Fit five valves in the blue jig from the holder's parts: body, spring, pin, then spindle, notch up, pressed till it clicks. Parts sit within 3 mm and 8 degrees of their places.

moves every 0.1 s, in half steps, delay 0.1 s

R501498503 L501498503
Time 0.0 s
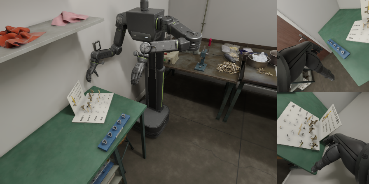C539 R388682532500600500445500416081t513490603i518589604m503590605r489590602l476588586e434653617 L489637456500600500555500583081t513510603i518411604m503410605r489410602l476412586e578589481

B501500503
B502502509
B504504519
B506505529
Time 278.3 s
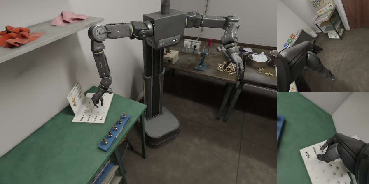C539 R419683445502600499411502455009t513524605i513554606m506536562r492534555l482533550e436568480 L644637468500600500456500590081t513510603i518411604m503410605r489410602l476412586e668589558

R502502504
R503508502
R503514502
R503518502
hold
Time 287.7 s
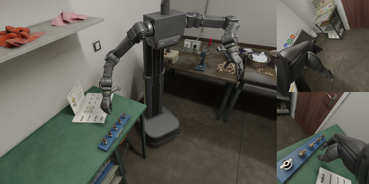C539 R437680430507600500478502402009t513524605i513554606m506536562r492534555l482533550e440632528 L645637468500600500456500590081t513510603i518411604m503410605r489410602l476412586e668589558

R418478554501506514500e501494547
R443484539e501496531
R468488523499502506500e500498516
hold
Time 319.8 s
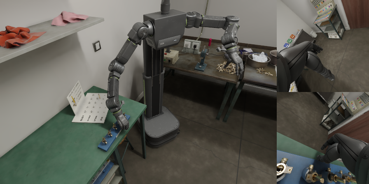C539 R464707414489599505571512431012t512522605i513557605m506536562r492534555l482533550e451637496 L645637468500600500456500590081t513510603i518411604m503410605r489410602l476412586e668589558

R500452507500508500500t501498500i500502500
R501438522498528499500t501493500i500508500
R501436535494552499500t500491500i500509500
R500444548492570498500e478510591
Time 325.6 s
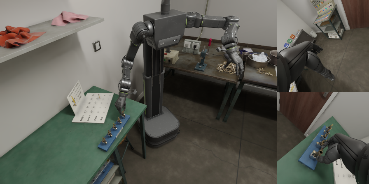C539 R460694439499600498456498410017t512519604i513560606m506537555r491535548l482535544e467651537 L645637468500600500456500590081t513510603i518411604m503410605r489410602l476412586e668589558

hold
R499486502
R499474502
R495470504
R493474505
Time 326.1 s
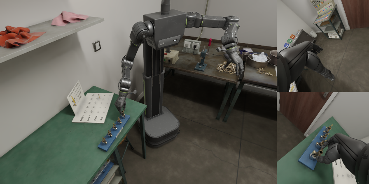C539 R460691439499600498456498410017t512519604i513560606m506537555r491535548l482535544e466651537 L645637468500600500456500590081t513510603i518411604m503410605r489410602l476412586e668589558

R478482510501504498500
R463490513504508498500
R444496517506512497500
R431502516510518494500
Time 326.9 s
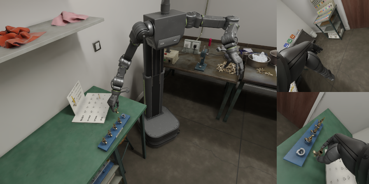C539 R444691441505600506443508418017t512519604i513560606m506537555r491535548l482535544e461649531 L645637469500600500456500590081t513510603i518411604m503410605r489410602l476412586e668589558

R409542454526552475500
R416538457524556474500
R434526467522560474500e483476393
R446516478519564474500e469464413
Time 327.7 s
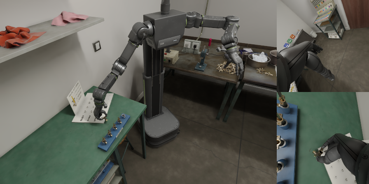C539 R424700431544589511414546476017t512519604i513560606m506537555r491535548l482535544e450639503 L645637468500600500456500590081t513510603i518411604m503410605r489410602l476412586e668589558

R477502500503576471500e463456472
R482500503501574470500e468462484
R487498506498572471500e470468496
R491498508495572472500e473474507
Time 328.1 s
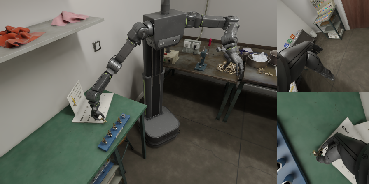C539 R421701430557582494419558508017t512519604i513560606m506537555r491535548l482535544e445633500 L644637468500600500456500590081t513510603i518411604m503410605r489410602l476412586e668589558

R494498510493572473500e476482521
R497496510490570473500e479486529
R498494511487568474500e479490541
R500494512484564475500e480492546
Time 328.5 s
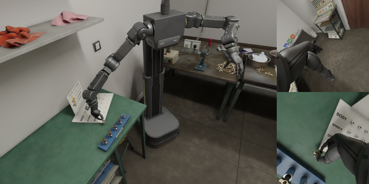C539 R420700431561571464439571536017t512519604i513560606m506537555r491535548l482535544e441631504 L644637468500600500456500590081t513510603i518411604m503410605r489410602l476412586e668589558

R501494510482556476500e488502549
R502494508481548477500
R500494507480540479500
R500494507479532481500
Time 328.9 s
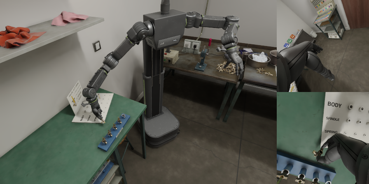C539 R420699431556560443458580543017t512519604i513560606m506537555r491535548l482535544e440632511 L644637468500600500456500590081t513510603i518411604m503410605r489410602l476412586e668589558

R500496507478524483500
R501496505478518483500
R500496504478512483500
R500496504478506483500
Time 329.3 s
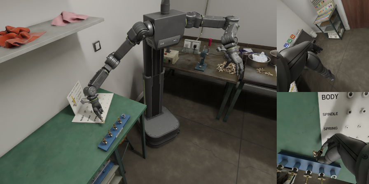C539 R420698431553546428473589537017t512519604i513560606m506537555r491535548l482535544e442635516 L645637468500600500456500590081t513510603i518411604m503410605r489410602l476412586e668589558

R500496504477502484500
R500496504477500484500
R500496504478500485500
R500498504478500485500
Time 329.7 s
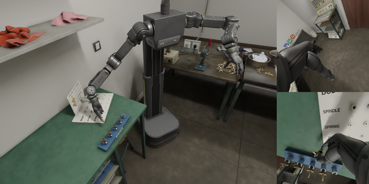C539 R420697431556532423481595526017t512519604i513560606m506537555r491535548l482535544e444637517 L645637468500600500456500590081t513510603i518411604m503410605r489410602l476412586e668589558

R499498502478500485500
R501498503480500486500
hold
R501498503491500495500
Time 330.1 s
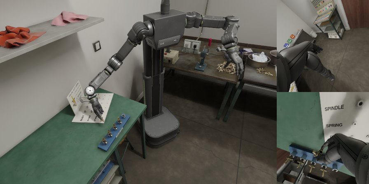C539 R420697431558520421488598516017t512519604i513560606m506537555r491535548l482535544e446639516 L645637468500600500456500590081t513510603i518411604m503410605r489410602l476412586e668589558

hold
hold
hold
hold
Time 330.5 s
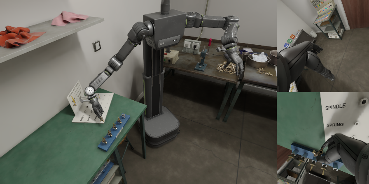C539 R420697431558518420489598514017t512519604i513560606m506537555r491535548l482535544e446639515 L645637468500600500456500590081t513510603i518411604m503410605r489410602l476412586e668589558

R501498503494500494500
R501498503487500490500
R499498502485500489500
hold
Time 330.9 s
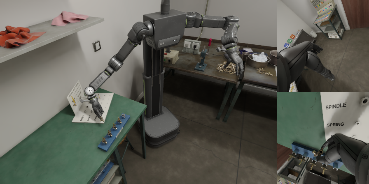C539 R420697431558513420492599510017t512519604i513560606m506537555r491535548l482535544e447639514 L645637468500600500456500590081t513510603i518411604m503410605r489410602l476412586e668589558

R499498502500500500500
R501498503511500509500
R501498503522500517500
R502500501533500523500
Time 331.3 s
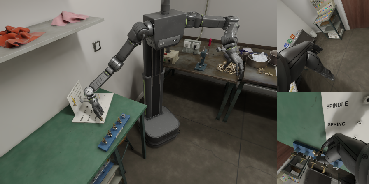C539 R420697431558514420492599511017t512519604i513560606m506537555r491535548l482535544e447639515 L644637468500600500456500590081t513510603i518411604m503410605r489410602l476412586e668589558

R502500501539500529500
R502502501539500529500
R502500501537496528500
R500502500532492525500
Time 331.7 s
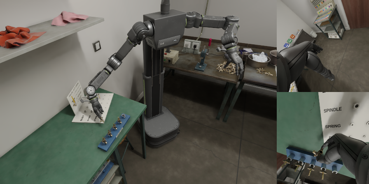C539 R420698431554538425478593530017t512519604i513560606m506537555r491535548l482535544e443636516 L645637468500600500456500590081t513510603i518411604m503410605r489410602l476412586e668589558

R500500500528486523500
R499500497525480521500
R499500497523472520500
R499500497521466519500e483470458
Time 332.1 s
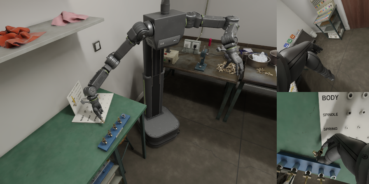C539 R420699431554555437464583542017t512519604i513560606m506537555r491535548l482535544e440632512 L644637468500600500456500590081t513510603i518411604m503410605r489410602l476412586e668589558

R499500497519458520500e479460456
R499500497518450522500
R499500497517442523500
R500500496514436524500
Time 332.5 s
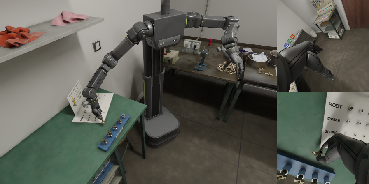C539 R421700431560567456445574539017t512519604i513560606m506537555r491535548l482535544e438627505 L644637468500600500456500590081t513510603i518411604m503410605r489410602l476412586e668589558

R500500496512432528500
R503498495509426528500
R506494497507420532500e489474480
R515492497505412535500t499507499i501491498
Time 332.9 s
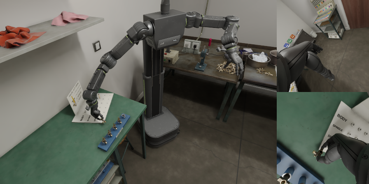C539 R421701430560578484424562519017t512519604i513560606m506537555r491535548l482535544e437624500 L644637468500600500456500590081t513510603i518411604m503410605r489410602l476412586e668589558

R524490502499404538500
R534488508493400540500
R542486515489400540500e472474541
R551484520485406538500t502508498i501492498
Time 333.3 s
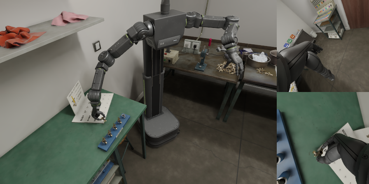C539 R424699432539591513414542469017t511519605i513559605m506537555r491535548l482535544e433619503 L644637468500600500456500590081t513510603i518411604m503410605r489410602l476412586e668589558

R560478528480416535500
R570470535478428531500
R583458545474438529500
R591450550472444525500
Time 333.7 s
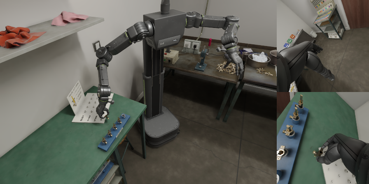C539 R432697435517597516427523435017t512519604i513559605m506537555r491535548l482535544e429615513 L644637468500600500456500590081t513510603i518411604m503410605r489410602l476412586e668589558

R595452548473452519500
R592458537475460516500
R589472519480468511500
R582484501484474507500e508516502
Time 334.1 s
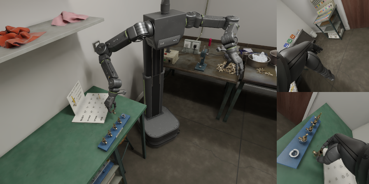C539 R446690441503600504445505416017t512518604i513559605m506537555r491535548l482535544e428615523 L645637469500600500456500590081t513510603i518411604m503410605r489410602l476412586e668589558

R575492490490480506500e509518484
R565496484492486502500e509518475
R546502487495492501500
R530508492
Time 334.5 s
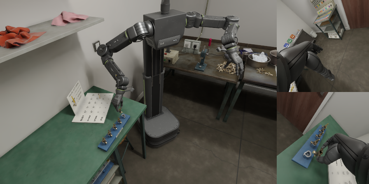C539 R457689440499600499455498411017t512518604i513559605m506537555r491535548l482535544e430618521 L645637468500600500456500590081t513510603i518411604m503410605r489410602l476412586e668589558

R516508496
hold
hold
hold
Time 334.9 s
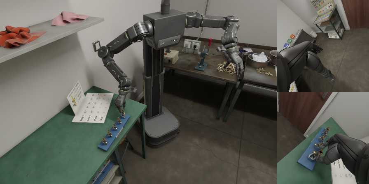C539 R460690439499600498456497410017t512518604i513559605m506537555r491535548l482535544e431619519 L645637468500600500456500590081t513510603i518411604m503410605r489410602l476412586e668589558

hold
R501500503500498500500
R501502503503496499500
R500508500503494499500
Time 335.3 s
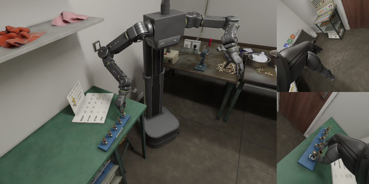C539 R460690438499600498456497410017t512518604i513559605m506537555r491535548l482535544e431619519 L645637468500600500456500590081t513510603i518411604m503410605r489410602l476412586e668589558

R500510500503492499500
R500514500503494499500
R500514500
R500514500
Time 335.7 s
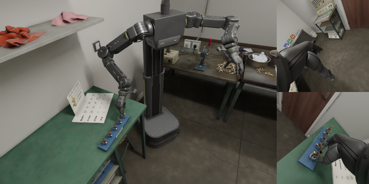C539 R460692438500600500459499409017t512518604i513559605m506537555r491535548l482535544e431619518 L645637468500600500456500590081t513510603i518411604m503410605r489410602l476412586e668589558

R502514501500498500500
R501514503
R501514503
R498514503499500497500
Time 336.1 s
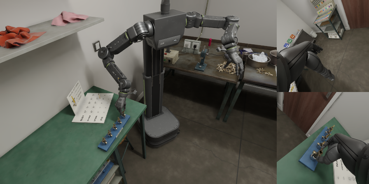C539 R461695438499600500460500408017t512518604i513559605m506537555r491535548l482535544e431620518 L645637468500600500456500590081t513510603i518411604m503410605r489410602l476412586e668589558

R498514503
R496514502499500495500
R495514504496500491500
R493512505494500487500
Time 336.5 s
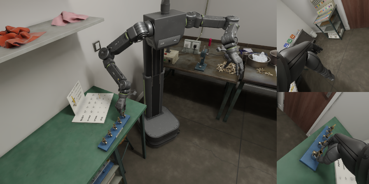C539 R460697438502600499460500408017t512518604i513559605m506537555r491535548l482535544e432622519 L645637468500600500456500590081t513510603i518411604m503410605r489410602l476412586e668589558

R493510505494500487500
R494506506494500490500
R497504505
hold
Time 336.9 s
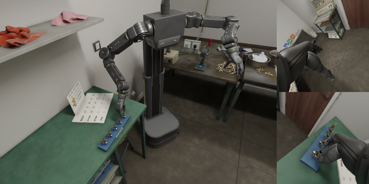C539 R460699439508600496460500408017t512518604i513559605m506537555r491535548l482535544e432622522 L645637468500600500456500590081t513510603i518411604m503410605r489410602l476412586e668589558

R499500502
hold
hold
R499498502500506500500
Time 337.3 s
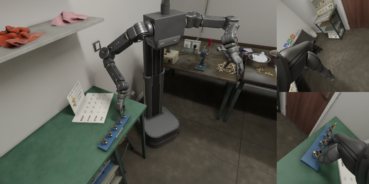C539 R460699439508600496460500408017t512518604i513559605m506537555r491535548l482535544e432622522 L645637468500600500456500590081t513510603i518411604m503410605r489410602l476412586e668589558

R499498502500510500500t501506499i501495499
R501498503500510500500t500502500i500498500
Rt500499500i500501500
Rt500499500i500501500
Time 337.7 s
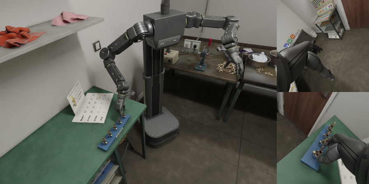C539 R459699439508600496456500410018t512518604i513560605m506537555r491535548l482535544e433623522 L645637468500600500456500590081t513510603i518411604m503410605r489410602l476412586e668589558

Rt500498500i500502500
Rt500498500i500502500
Rt500496500i500503500
Rt500497500i500503500m500499503r500499502l500500501
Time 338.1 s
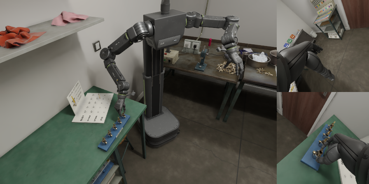C539 R460699439508600496456500410022t512515604i513563605m506537555r491535548l482535544e433623522 L645637468500600500456500590081t513510603i518411604m503410605r489410602l476412586e668589558

Rm500500505r500499504
Rm500500505r500499503l501498503
Ri500501500m500500505l500499503
Rr500500502
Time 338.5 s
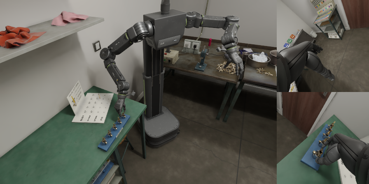C539 R460699439508600496456500410025t512513604i513565605m506537560r491534551l482533547e433623522 L645637468500600500456500590081t513510603i518411604m503410605r489410602l476412586e668589558

Rl500500501
Rl500500501
Rr500500502l501500501
hold
Rr500500502l500500501
R499496502l500500501
R499484502e491486495
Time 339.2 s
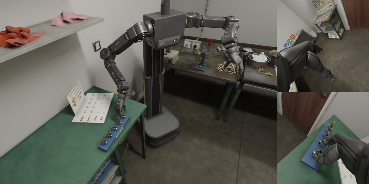C539 R460699439508600496456500410025t512513604i513565605m506537562r491534555l482533549e433623522 L645637468500600500456500590081t513510603i518411604m503410605r489410602l476412586e668589558

R494470499t501503500i500497500l501499501
R476468493501500503500t501505500i500495500
R453478485501498505500t500505500
R432498470503494506500t500504500i500495500
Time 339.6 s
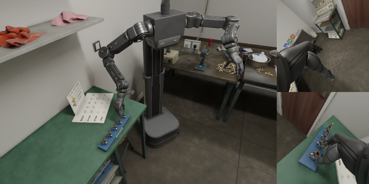C539 R455695437507600496456500410019t513518604i513561605m506537562r491534555l482533550e431619521 L645637468500600500456500590081t513510603i518411604m503410605r489410602l476412586e668589558

R418518453504492509500t500504500i500496500
R415532444506490510500t500501500i500499500e497480434
R421540441506490510500t500506499i500494499m500500499r500500499l500500499e504488429
R437540452502492508500t499500500i500499500m500500501r500499500l500501500e509500440
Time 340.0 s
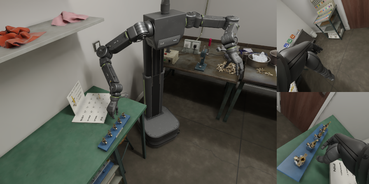C539 R444699430503600499460500408014t513520604i513558605m506537562r491534555l482532550e430616513 L645637468500600500456500590081t513510603i518411604m503410605r489410602l476412586e668589558

R458536469t500504499i500495499m500500499r500500499e513510461
R477522484500498504500t500499500i500501500m500500501r500500501l500500501e510512478
hold
Rt500499501i500502501
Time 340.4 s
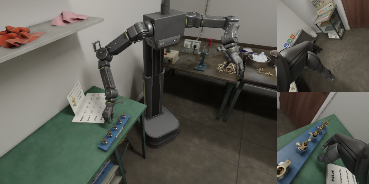C539 R438704426500600500462500407012t513522604i513556605m506537562r491534556l482533550e431617508 L644637468500600500456500590081t513510603i518411604m503410605r489410602l476412586e668589558

R499500502
hold
hold
R496480511t500503500i500497500
R490460526t500506499i500494499m500500499r500500499l500500499
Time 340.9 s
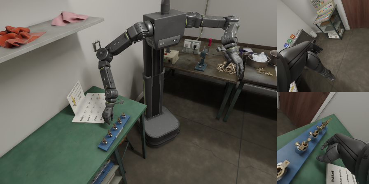C539 R438703426500600500462500407011t513523605i513556606m506537562r491534556l482533550e431617508 L645637468500600500456500590081t513510603i518411604m503410605r489410602l476412586e668589558

R475446555500496500500t500502500i500498500m499500500r501500500
R461442584r501500500e466444580
R450448607500494500500t500499500r500500501l501500500e475458615
R440456620500494500500r499500500e489474639
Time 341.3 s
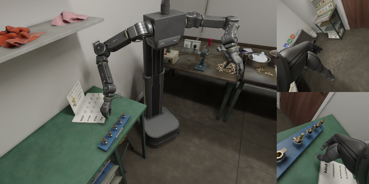C539 R433696436500600500464500407008t513525605i513554606m505537562r492534556l482533550e426609518 L644637468500600500456500590081t513510603i518411604m503410605r489410602l476412586e668589558

R433464628500492500500e508494655
R432470631499492502500e532514666
R431476633499492502500e552528663
R431478633499492502500e568534654
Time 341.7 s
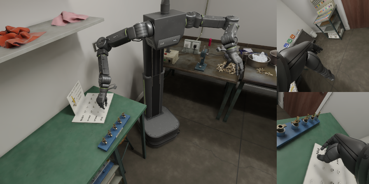C539 R423691456500600500468500405008t513525604i513554606m505537562r491534556l482533550e429610543 L644637468500600500456500590081t513510603i518411604m503410605r489410602l476412586e668589558

R432482634e575532638
R434486635500494500500e576524620
R434490635500492500500e574520600
R434496635e571516585
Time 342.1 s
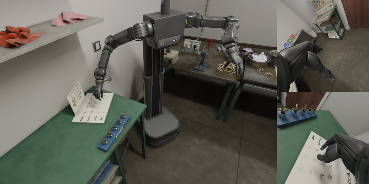C539 R413688477500600500471500404008t513525604i513554606m505537562r491534556l482533550e440614563 L645637469500600500456500590081t513510603i518411604m503410605r489410602l476412586e668589558

R435506629499492502500e570528563
R440520620499492502500e570546543
R454534591e561556519
R471542562e543550502
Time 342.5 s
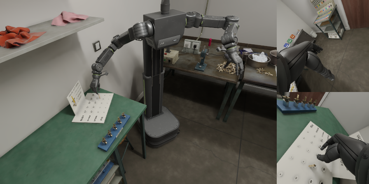C539 R403691497500600500475500403008t513524604i513554606m505537562r491534556l482533550e451619571 L645637469500600500456500590081t513510603i518411604m503410605r489410602l476412586e668589558

R486534533
hold
hold
hold
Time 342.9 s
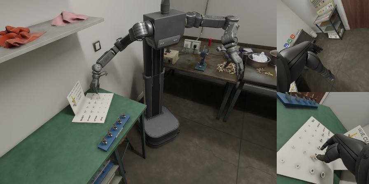C539 R402695499500600500476500403008t513524604i513554606m505537562r491534556l482533550e454623570 L645637469500600500456500590081t513510603i518411604m503410605r489410602l476412586e668589558

hold
hold
R502516501
R502532501
R502544501
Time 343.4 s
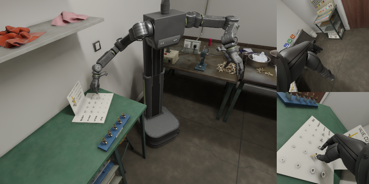C539 R402697500500600500476500403008t513524604i513554606m505537562r491534556l482533550e454624570 L645637469500600500456500590081t513510603i518411604m503410605r489410602l476412586e668589558

R500546500
R499544502
R500538500t500502500i500496500
R500528500t500505500i500494500
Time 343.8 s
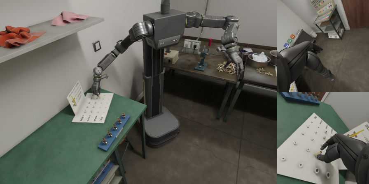C539 R402704500500600500476500403008t513525604i513554606m505537562r491534556l482533550e455628567 L645637469500600500456500590081t513510603i518411604m503410605r489410602l476412586e668589558

R500516500i500494500
Rt500504500i501494500
Rt500504500i501494500
Rt500504500i501494499
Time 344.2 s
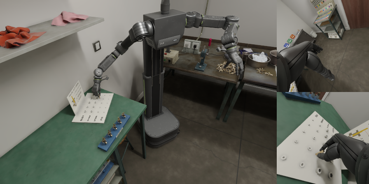C539 R402706499500600500476500403000t513529605i514547606m505537562r491534556l482533550e455629566 L645637469500600500456500590081t513510603i518411604m503410605r489410602l476412586e668589558

Rt500502499
Rt501505498i501494497m501500498r500500498l500500499
Rm501500497l500500498
Rt501508498i501494498r500500497
